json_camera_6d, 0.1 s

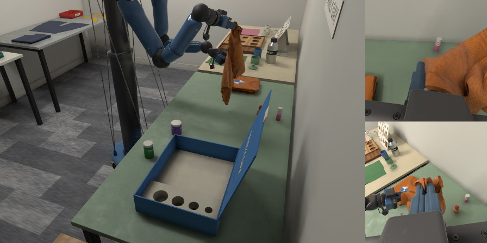R 237 -460 1321, 71 0 70, 63 42 -65, 4. L 323 -335 1669, 78 58 -23, -55 47 -69, 7. Base. Camera 881, -1 -83 -55
{"right": {"position": [0.237, -0.460, 1.321], "rotation": [0.297, -0.906, -0.302, 0.634, 0.423, -0.648], "gripper": 0.004}, "left": {"position": [0.323, -0.335, 1.669], "rotation": [0.294, -0.670, -0.682, -0.548, 0.466, -0.695], "gripper": 0.007}, "base": [0.000, 0.000, 0.000]}

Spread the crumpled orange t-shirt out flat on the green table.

{"right": {"position": [0.237, -0.439, 1.315], "rotation": [0.366, -0.894, -0.257, 0.605, 0.439, -0.665], "gripper": 0.000}, "left": {"position": [0.336, -0.361, 1.667], "rotation": [0.328, -0.607, -0.723, -0.599, 0.458, -0.656], "gripper": 0.006}, "base": [0.000, 0.000, 0.000]}
